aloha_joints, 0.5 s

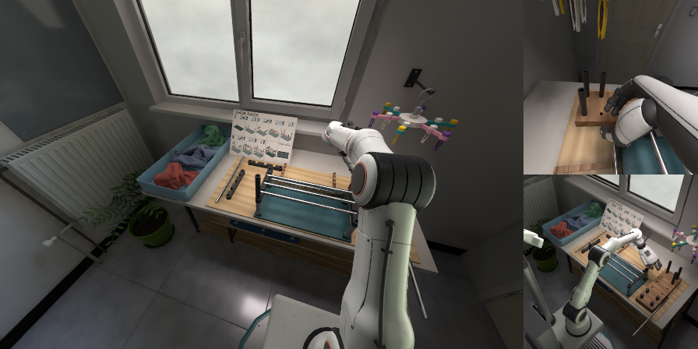R joints -7 35 78 -72 87 119, 757 -90 160, 40 -16 -90, -36 -93 0, 34, tips 21 38 177, 34 94 178, 9 94 178, -14 57 94, -31 55 84. Torso joints 458. Base. Camera 22 181 731, 70 21 -68, 29 -96 0
[-0.129, 0.619, 1.356, -1.253, 1.516, 2.073, 0.25, 0.021, 0.038, 0.177, 0.034, 0.094, 0.178, 0.009, 0.094, 0.178, -0.014, 0.057, 0.094, -0.031, 0.055, 0.084, 0.458, 0.000, 0.000, 0.000]

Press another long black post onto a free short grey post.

[-0.045, 0.754, 1.270, -1.252, 1.401, 2.132, 0.25, 0.021, 0.039, 0.176, 0.034, 0.094, 0.178, 0.009, 0.093, 0.178, -0.014, 0.057, 0.094, -0.030, 0.055, 0.085, 0.458, 0.000, 0.000, 0.000]
